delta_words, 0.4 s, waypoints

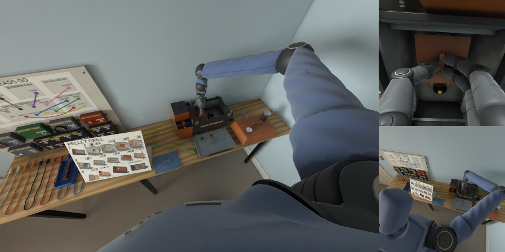R 77 758 722, 0 100 0, -30 0 95, 5, tips 0 -15 175, 15 13 177, -15 13 177. Base. Head -14 52. Camera 851, 0 79 62, 100 0 0

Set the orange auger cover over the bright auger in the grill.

R right 2 down 6 away 2 ccw 1 close 5t500528484i500476488m500476488 B500500500
